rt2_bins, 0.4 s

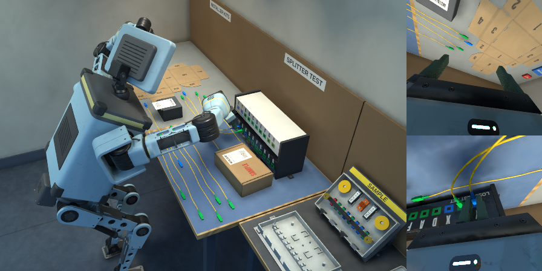R 676 -50 61, 48 0 -88, 0 100 1, 11. L 445 423 275, 37 11 -92, -29 96 0, 110. Base. Camera -71 -1368 1149, 32 73 -61, 92 -40 0

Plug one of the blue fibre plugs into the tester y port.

0 135 127 128 128 128 128 255 128 128 128 128 128 128 0 128 128 128
